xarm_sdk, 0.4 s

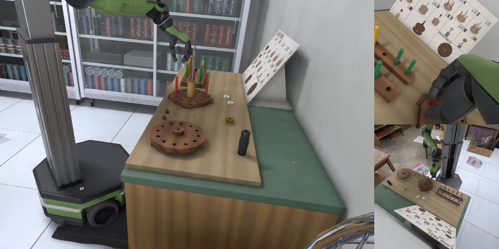R 355 -352 899, 1 0 -100, 84 -55 1, 17, tips 15 31 125, 24 63 125, 7 63 125, -10 40 66. Base. Camera -275 -1229 1169, 55 69 -48, 80 -59 7
arm.set_servo_cartesian([355.0, -352.3, 898.7, 179.5, -0.4, 56.9])
arm.set_gripper_position(153)
arm.move_thumb(14.8, 30.6, 124.6)
arm.move_index(24.1, 63.0, 125.2)
arm.move_middle(6.5, 62.8, 125.3)
arm.move_ring(-9.8, 39.8, 66.3)
base.move(0.0, 0.0, 0.0)

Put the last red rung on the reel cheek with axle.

arm.set_servo_cartesian([427.2, -283.7, 907.2, 180.1, -2.2, 64.7])
arm.set_gripper_position(155)
arm.move_thumb(14.7, 31.1, 124.0)
arm.move_index(24.0, 63.1, 125.2)
arm.move_middle(6.2, 63.2, 125.8)
arm.move_ring(-9.8, 39.8, 66.4)
